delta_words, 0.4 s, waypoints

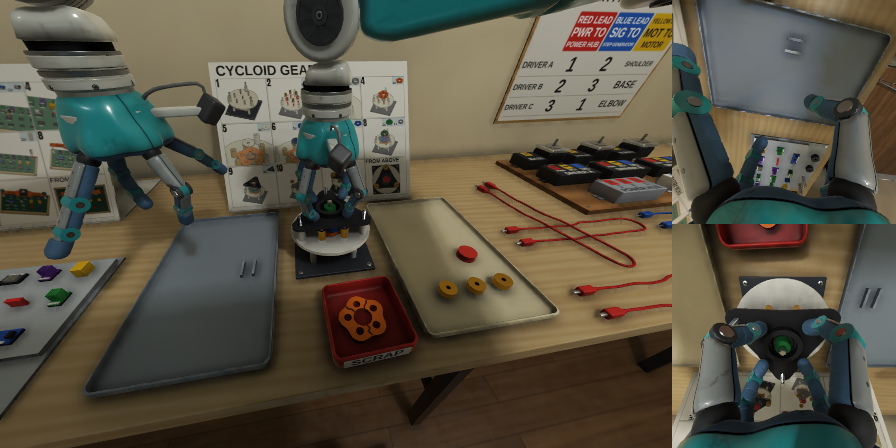R -11 191 297, 0 100 0, -81 0 58, 52, tips 0 -33 123, 35 0 123, 0 32 123, -35 0 123. L -215 157 232, -1 100 0, 91 1 -42, 62, tips 0 37 123, 96 0 108, 0 -38 123, -95 0 110. Base. Head -10 38. Camera 288, 0 62 79, 100 0 0

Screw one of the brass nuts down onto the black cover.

R up 20 open 1t500500500i499500500m500500500r501500500 L right 0 close 1t500500500i500500500m500500500r498500498 B500500500
